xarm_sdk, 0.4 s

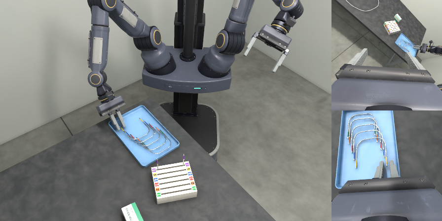R 498 -268 21, 49 43 -76, 67 -75 0, 16. L 388 273 316, 64 -45 -63, -29 -89 34, 110. Camera 1297 12 991, -68 -7 -73, -9 100 -1
right.set_servo_cartesian([497.5, -268.4, 20.7, -179.9, -40.7, 41.7])
right.set_gripper_position(124)
left.set_servo_cartesian([388.4, 272.8, 316.0, 151.5, -44.7, 2.6])
left.set_gripper_position(850)

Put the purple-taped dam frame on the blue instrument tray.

right.set_servo_cartesian([497.6, -266.7, 28.7, -180.0, -40.7, 41.7])
left.set_servo_cartesian([388.3, 272.9, 316.0, 151.5, -44.7, 2.6])
